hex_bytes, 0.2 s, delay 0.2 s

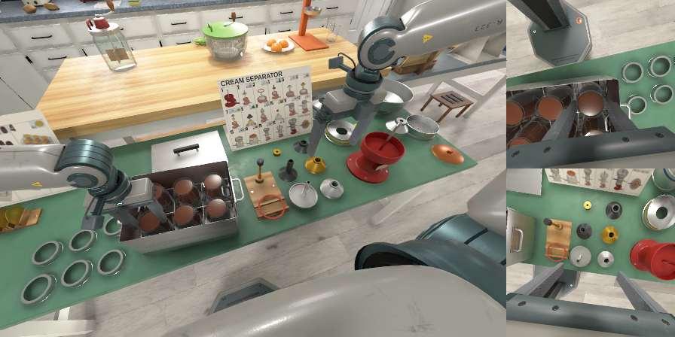R 228 393 387, 0 100 0, 95 0 32, 128. L -298 527 217, 0 100 0, -97 0 -25, 66. Base. Camera 653, 0 79 61, 100 0 0

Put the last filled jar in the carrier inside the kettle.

8008008008008008000007FF7FD7F78008008005D5800800800
